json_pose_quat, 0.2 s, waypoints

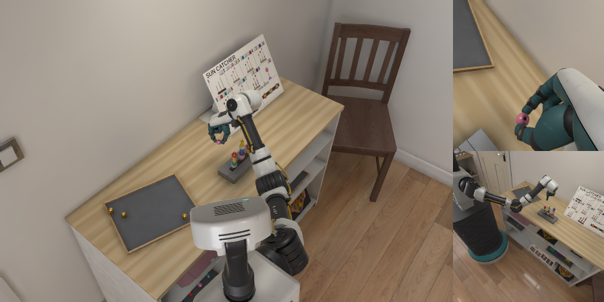R 576 -482 963, -3 6 -100, 89 46 0, 7, tips 15 30 124, 16 60 126, 6 45 63, -10 43 56, -22 42 51. Base. Camera -227 303 2063, 48 -50 -72, -72 -70 0
{"arm": {"position": [0.576, -0.482, 0.963], "rotation": [0.030, -0.520, -0.853, -0.018], "gripper": 0.007, "thumb": [0.015, 0.030, 0.124], "index": [0.016, 0.060, 0.126], "middle": [0.006, 0.045, 0.063], "ring": [-0.010, 0.043, 0.056], "little": [-0.022, 0.042, 0.051]}, "base": [0.000, 0.000, 0.000]}

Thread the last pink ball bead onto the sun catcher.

{"arm": {"position": [0.557, -0.532, 0.981], "rotation": [0.030, -0.546, -0.837, -0.020], "gripper": 0.000, "thumb": [0.015, 0.039, 0.121], "index": [0.017, 0.051, 0.123], "ring": [-0.010, 0.042, 0.056]}}
